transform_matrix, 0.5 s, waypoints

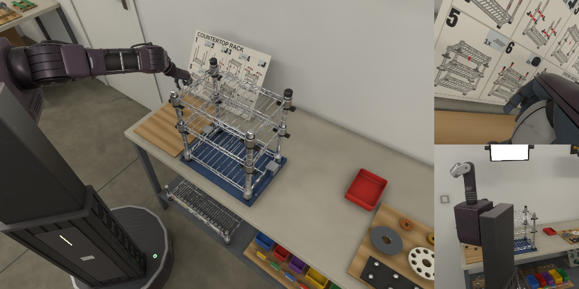R 460 -500 100, -4 -1 -100, 9 -100 1, 26, tips 12 13 104, 13 65 105, 5 36 62, -8 34 55, -18 32 50. Base. Camera -630 -494 934, 64 -8 -76, -19 -98 -6
matrix: 0.995 0.093 -0.036 0.460 0.093 -0.996 -0.011 -0.500 -0.037 0.007 -0.999 0.100; gripper: 0.026; thumb: 0.012 0.013 0.104; index: 0.013 0.065 0.105; middle: 0.005 0.036 0.062; ring: -0.008 0.034 0.055; little: -0.018 0.032 0.050
base: 0.000 0.000 0.000

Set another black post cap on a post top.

matrix: 0.987 0.162 -0.007 0.479 0.162 -0.987 0.013 -0.447 -0.005 -0.014 -1.000 0.068; thumb: 0.012 0.012 0.105; index: 0.013 0.065 0.106; middle: 0.005 0.037 0.061
